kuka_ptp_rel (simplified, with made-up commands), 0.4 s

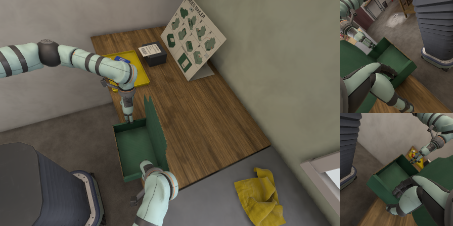R joints 58 45 -46 88 112 -88 -15, 508 -128 864, -4 -11 -99, 9 99 -11, 25, tips 12 19 104, 17 56 104, 4 57 104. L joints 66 44 -51 81 117 -99 -20, 524 152 874, 0 28 -96, 8 96 28, 73, tips 13 5 104, 17 -82 105, 3 -80 104. Torso joints 230. Base. Camera 446 -250 1557, 32 42 -85, 90 -41 14

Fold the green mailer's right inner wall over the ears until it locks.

R: PTP_REL {A1 0.10, A2 -0.02, A3 -0.08, A4 -0.03, A5 -0.06, A6 -0.02, A7 0.20}
R: GRIP(31.0)
R: SET_index({index_x 1.0, index_y 3.3, index_z 0.6})
R: SET_middle({middle_x 0.1, middle_y 2.6, middle_z 1.0})
L: PTP_REL {A1 0.09, A2 -0.08, A3 0.02, A4 -0.37, A5 0.11, A6 -0.09, A7 -0.21}
L: GRIP(78.1)
L: SET_index({index_x -0.8, index_y -1.3, index_z -1.3})
L: SET_middle({middle_x 0.8, middle_y -2.4, middle_z 0.9})
